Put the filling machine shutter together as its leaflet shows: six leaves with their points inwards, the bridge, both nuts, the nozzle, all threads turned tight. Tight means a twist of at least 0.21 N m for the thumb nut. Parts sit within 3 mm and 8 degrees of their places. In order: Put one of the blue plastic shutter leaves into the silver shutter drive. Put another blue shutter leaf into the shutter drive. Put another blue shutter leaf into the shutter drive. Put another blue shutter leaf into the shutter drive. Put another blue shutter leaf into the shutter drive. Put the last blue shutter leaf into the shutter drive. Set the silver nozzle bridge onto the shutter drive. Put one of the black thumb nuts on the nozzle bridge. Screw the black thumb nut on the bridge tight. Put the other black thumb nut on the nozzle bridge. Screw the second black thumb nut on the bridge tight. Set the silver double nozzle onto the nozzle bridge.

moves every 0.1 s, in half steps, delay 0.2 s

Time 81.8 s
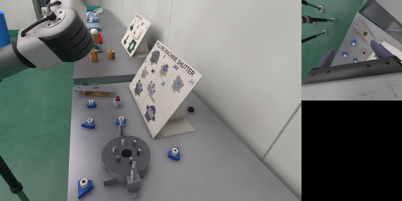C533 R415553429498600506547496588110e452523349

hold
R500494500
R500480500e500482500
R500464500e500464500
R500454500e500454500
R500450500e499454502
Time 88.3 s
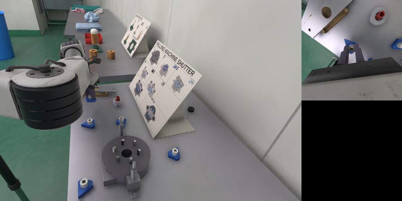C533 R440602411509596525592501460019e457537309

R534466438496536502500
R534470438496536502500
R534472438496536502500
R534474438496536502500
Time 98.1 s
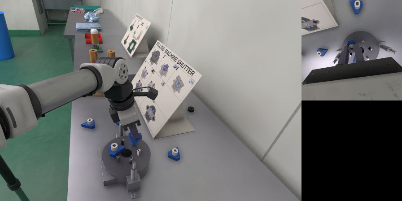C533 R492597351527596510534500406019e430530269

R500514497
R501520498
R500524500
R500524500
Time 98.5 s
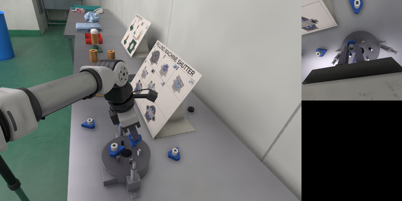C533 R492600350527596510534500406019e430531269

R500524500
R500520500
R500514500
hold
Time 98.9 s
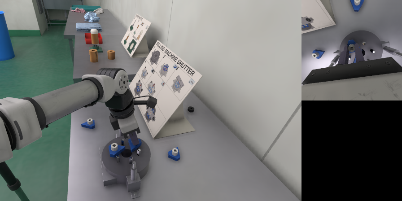C533 R492605351527596510534500406019e431534269

hold
R500502500499500502510
hold
hold
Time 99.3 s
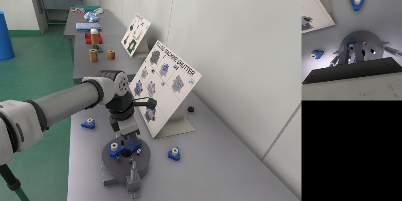C533 R492605351527596509534500406019e431534269

hold
hold
hold
R495486496
R491466495500502500500
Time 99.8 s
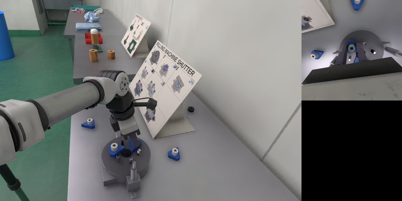C533 R492605351527596509534500406029e431534269

R481444495502508501500
R473430496502516504505
R468422495501524506500
R467422497502530507500
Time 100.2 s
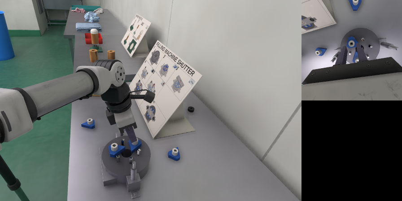C533 R488594349526596508528501404029e428528267

R467428497502530507500
R468434498501528506500
R477450497499522504500
R486470499500516503500
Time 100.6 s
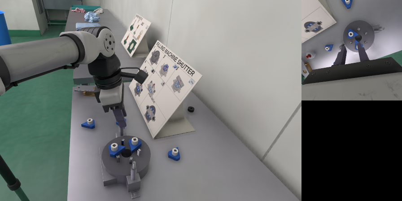C533 R481578349523597504506503400034e425518267

R493486499
hold
hold
hold
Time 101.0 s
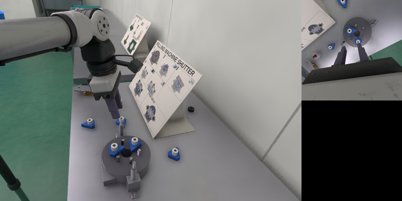C533 R479574348522597503499503400034e423515268

B500501500
B501504501
B503509503
B505514505
B507518506
B508523506
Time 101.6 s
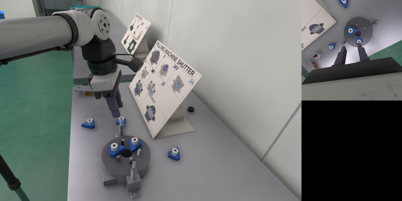C533 R480574352522597503500503400034e425515272

B509527507
B510530509
B511533511
B512536511
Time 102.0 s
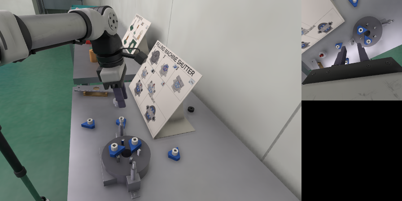C533 R482574366522597504502503400034e429515286

B512539512
B513541512
B514542513
B514543513
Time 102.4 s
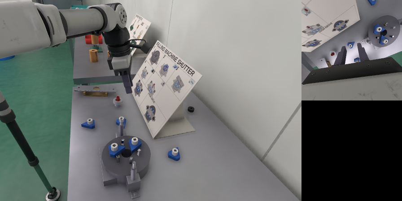C533 R485574389522597504505503400034e435515308

B514543513
B514543513
B514543513
B514542513
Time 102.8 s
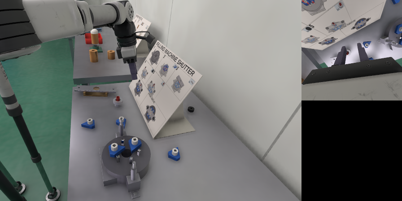C533 R487574415522597505509503400034e441515332

B513540512
B513538512
B512535511
B511532510
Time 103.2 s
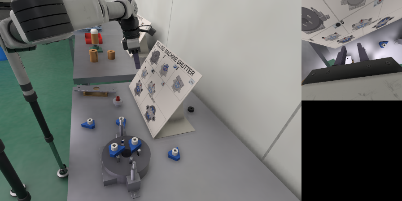C533 R488574440522597506513503401034e445515355

B509529508
B508525507
B507521506
B506516506
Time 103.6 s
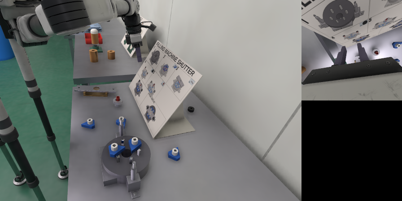C533 R489574459522597506516503401034e448515372

B504512504
B503508502
hold
hold
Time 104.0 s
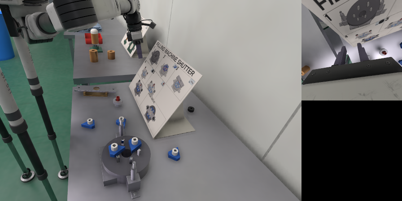C533 R489574468521597507517503402034e449515379

hold
hold
hold
R501500508500508500500
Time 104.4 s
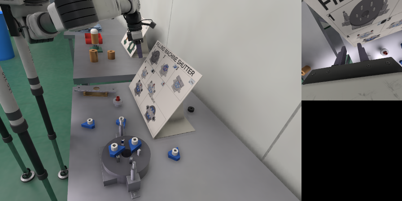C533 R489574469521597507517503402034e449515379

R501500518500516503500
R501498534499526504500
R504500547499534504500
R510502552499536504500e545512559
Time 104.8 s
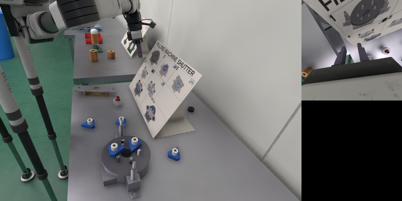C533 R489574471520598505509503400034e452513384

R516502551499536504500e547526560
R521506550499538502500e540512562
R527508547499538502500
R534512540499538502500
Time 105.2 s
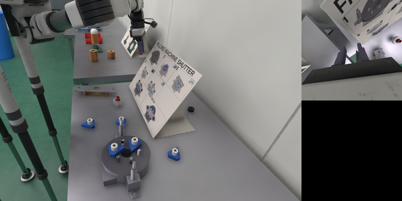C533 R492575482517598499481503402034e461515397

R542514537499538502500
R549518532497538500500
R554520528497538500500
R559522522498536499500
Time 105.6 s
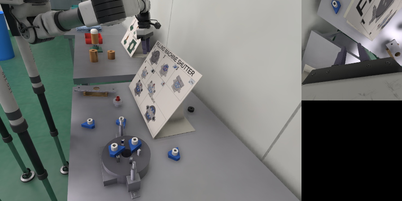C533 R500577491515599493454501411034e467516411

R564522516497536497500
R568524508497538497500
R568526501497538497500
R570528492498536496500
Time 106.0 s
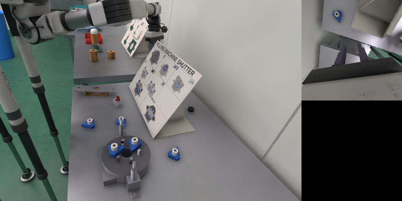C533 R513582495512598487431499428034e470519422

R571528485497536495500
R572530478495538496500
R570530474495536496500e504520539
R554528474497528495500
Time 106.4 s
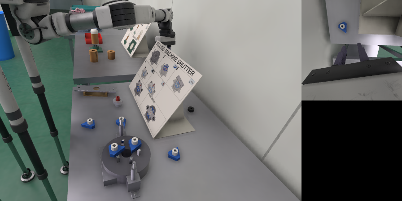C533 R528589493509598481413498450034e473525431

R533524481497518495500
R516514490498510496500
hold
hold
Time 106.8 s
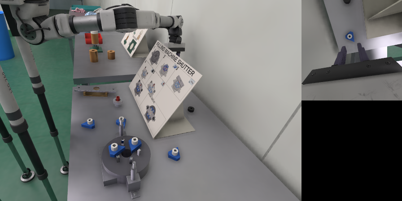C533 R538594488507597477405499468034e473528436

hold
hold
Re497480507
Re493462515
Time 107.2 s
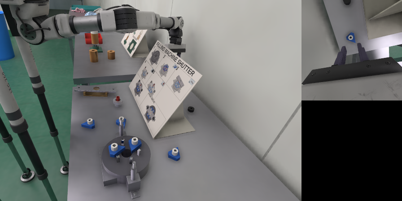C533 R539594488508597477405500469034e473528436

Re489452520
Re487452523
R500500500502500501500e486456527
Re486462527
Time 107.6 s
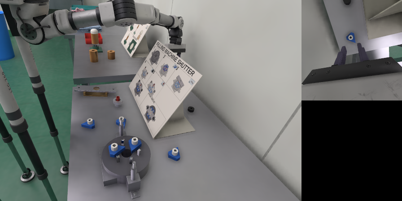C533 R539595488508597477405500468034e471518440

Re485464529
Re485466532
R500498500e484470533
Re484474533
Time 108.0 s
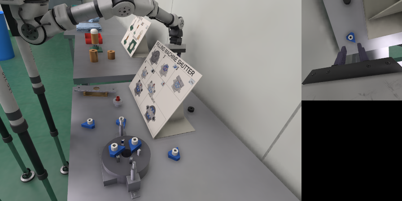C533 R539595488507597477405500468034e468510446

hold
hold
hold
R508536491500502500500e514528488
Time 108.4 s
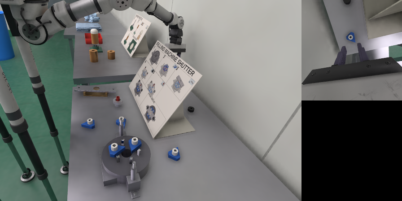C533 R539594488507597477405500468034e466507450

R513574480498506499500e527560476
R514592476e531576468
R512584479500504500500e526576467
R507562485e518562474
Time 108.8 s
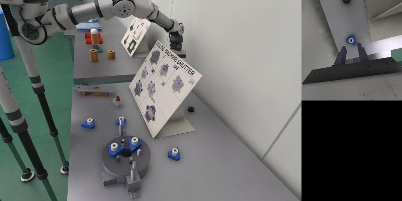C533 R541607485507597476404500471034e470518446

R505538491e509540482
R501516496e503516490
hold
R500500500
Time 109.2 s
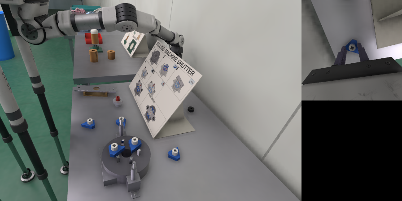C533 R542617482506597476404500472034e473527442

R500500500500500500466
hold
hold
hold
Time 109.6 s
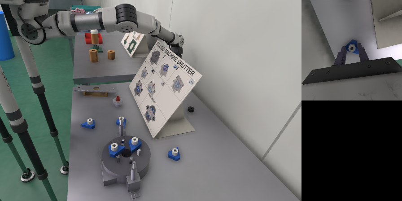C533 R542617482507597476404500472032e473527442

hold
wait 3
R500478500e499494492
R501454496e498486480
R502428478e496474461
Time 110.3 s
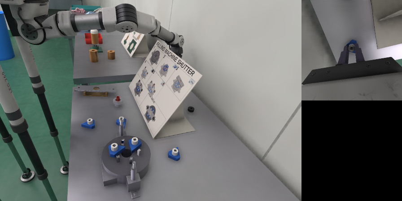C533 R542616482506597476404500472019e473527441

R501412460e493464448
R501406447e487452446
R501408442e483450448
R502410437e484462446
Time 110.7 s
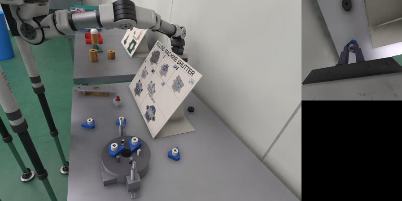C533 R542600476507597477404500472019e471519431

R501412434e482472442
R501412434e483478445
R500412433e482478449
R500414433500498500500e480482451
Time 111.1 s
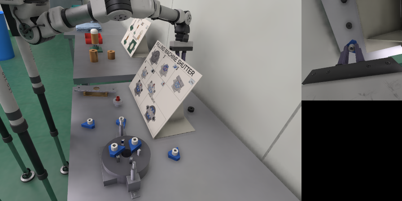C533 R542580463507597477404500472019e467511419

R498416432e478478454
R495418427
R493422423
R488430419e473484453
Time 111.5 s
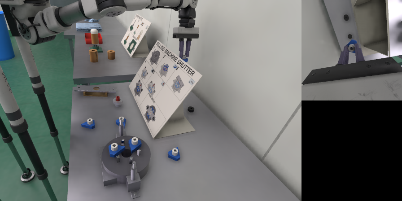C533 R542561448507597477404501471019e462506409

R483438412499498502500e471490446
R477454404
R472468401
R465484400e455500428
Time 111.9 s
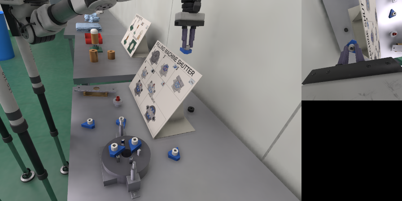C533 R539546429507597477405500470019e455502398

R460498399e453514421
R459514398500498500500e447514422
R459524401
R457534404
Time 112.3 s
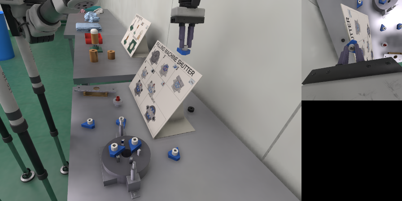C533 R530544407508597477405500470019e444503381

R456540408
R456548411
R458552412499498502500
R458556415
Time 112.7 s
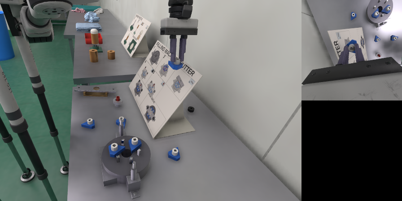C533 R521551386508597477405501469019e430506368

R458558418
R458560418
R457562419
R457562419502498501500
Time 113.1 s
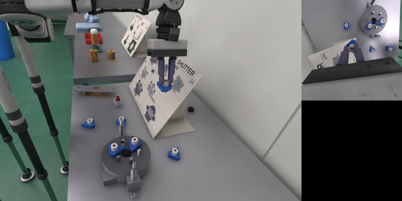C533 R511564368508597476405500468019e418512358

R459564421
R457566422
R456566424
R456566427
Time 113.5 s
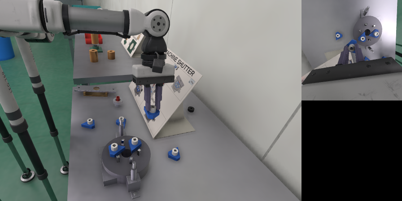C533 R502578351508597477405500467019e407519352

R460566432
R470558448498498499500
R482544468
R493522487
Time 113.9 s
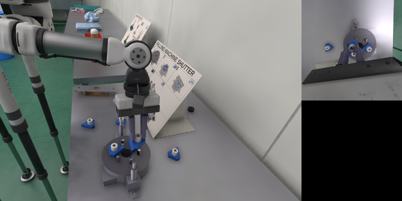C533 R493592335508597477406500467019e398527348

R497508497
hold
hold
R498506499
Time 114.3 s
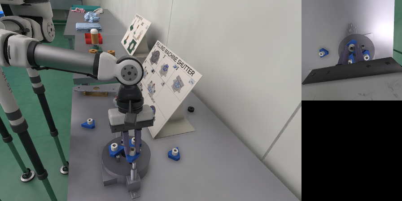C533 R491597333508597477406500466019e397528348

R497512500
R497520500
R498524499
R500526500
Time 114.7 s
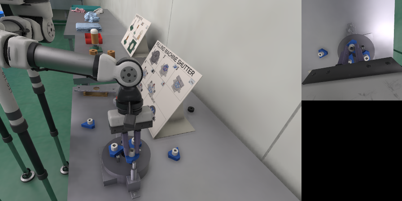C533 R491599333508597476406500466019e397529348

R500524500
R500520500
R500514500
hold
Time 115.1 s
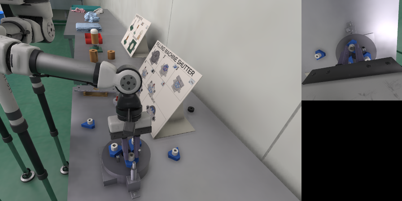C533 R490604333508597477406500467019e397532347

hold
R500504500502500501510
hold
hold
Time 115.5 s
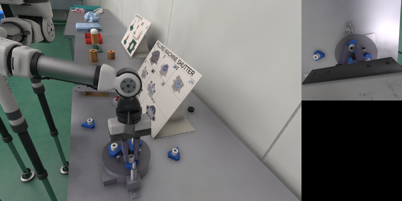C533 R490605333508597477406500467019e397532347

hold
hold
hold
hold
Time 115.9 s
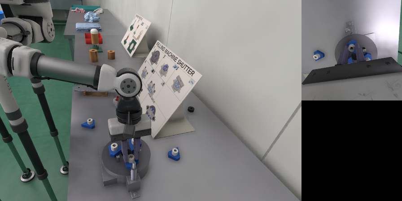C533 R490605333508597477406500467029e397532347

hold
R499480504
R498462509
R504460514498492499500
R516470518500484497505
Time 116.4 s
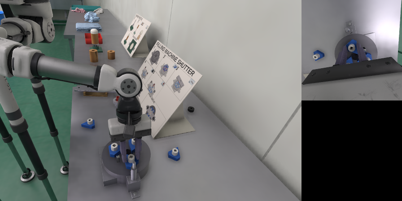C533 R490603333508597477406500467029e397530347

R535480523500476497500
R547488528498468496500
R553496530497464495500
R556500529497464495500e530516504
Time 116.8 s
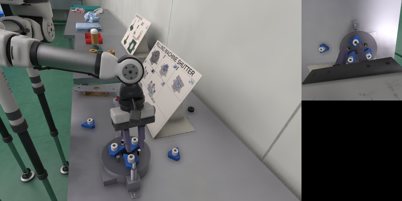C533 R496597338513597478411501454030e399529348

R556504529497464495500e530520504
R555510531497464495500
R555518531495464493500
R553524530493466492500
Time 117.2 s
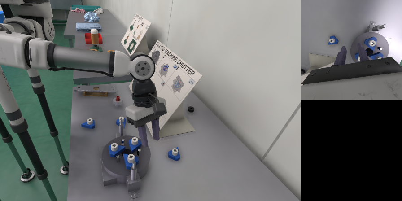C533 R508597344522595480427503431034e406532349

R552528528492466494500
R547528528492468494500
R536526519494474495500
R525522510497482495500
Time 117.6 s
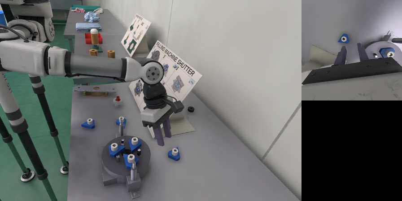C533 R519602350531593482448501415034e413537350

R512512504498490496500
R503504503
hold
hold
